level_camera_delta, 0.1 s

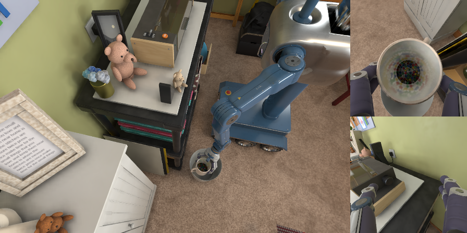R 15 507 1130, -81 33 -48, -49 7 87, 126, tips 0 -75 146, 12 74 147, -12 74 147. L 156 1242 262, -39 82 -42, -74 0 68, 82, tips 0 51 146, 12 -48 146, -12 -48 146. Camera 1628, -2 90 44, 100 2 0

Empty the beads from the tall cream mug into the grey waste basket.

R500500501500500500500i500500500m500500500 L500510500500500500485t500466495i500527497m500528497
